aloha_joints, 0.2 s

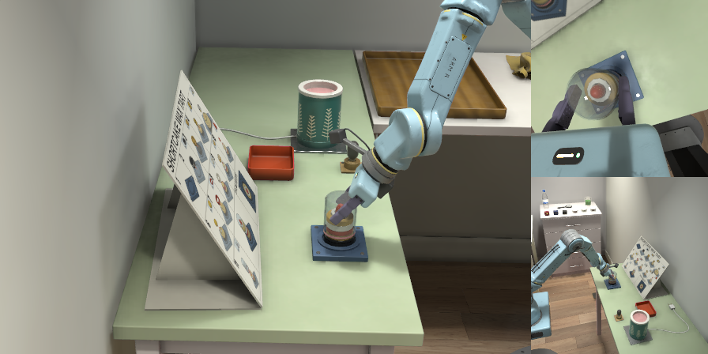R joints -6 43 26 107 96 -42 128, 630 179 79, 59 -13 -80, -22 -98 0, 58. Torso joints 490. Camera 753 1462 782, 1 -89 -46, -100 -2 1
[-0.105, 0.759, 0.446, 1.866, 1.670, -0.738, 2.234, 0.81, 0.490]

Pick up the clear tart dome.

[-0.108, 0.768, 0.442, 1.867, 1.654, -0.737, 2.250, 0.73, 0.490]
